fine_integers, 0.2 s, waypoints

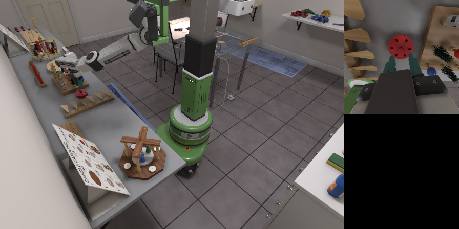R 657 -504 848, 0 -1 -100, 24 -97 1, 38. Base. Camera 952 977 1718, -48 -58 -66, -78 63 1
65676,-50391,84829,31114,3820,-36,3775,0,0,0

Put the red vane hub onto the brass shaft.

65796,-50439,84726,31112,3820,-37,3775,3,12,-2
